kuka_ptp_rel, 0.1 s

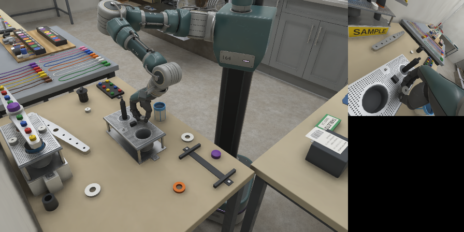R joints 108 47 -118 119 85 -107 167, 431 -234 889, 0 1 -100, -15 -99 -1, 16, tips 18 30 124, 24 59 125, 6 63 125, -11 43 55, -22 42 51. Torso joints 623. Base. Camera 1062 176 1458, -73 -33 -60, -40 91 -1

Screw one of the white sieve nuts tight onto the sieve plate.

GRIP(0.7)
SET_thumb({thumb_x -1.8, thumb_y 0.1, thumb_z 0.2})
